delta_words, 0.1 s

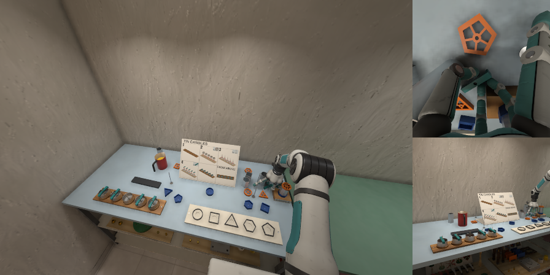R 455 854 585, -1 100 3, 37 3 -93, 25, tips 0 -21 146, 112 -36 130, 12 16 146, -12 16 146, -113 -36 129. Base. Camera 1709, 0 59 81, 100 0 0

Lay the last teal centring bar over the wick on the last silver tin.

R right 0 close 5t500503500i501500499m498497500r502497500l500500500 B500500500
